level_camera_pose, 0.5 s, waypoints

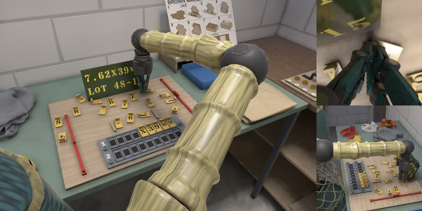R -55 591 898, 1 100 0, 99 -1 -12, 5. Base. Camera 632, 1 61 79, 100 -2 0
R486648475501600500599499488005 B500500500

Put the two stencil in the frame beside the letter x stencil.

R484638464501600500596499473000
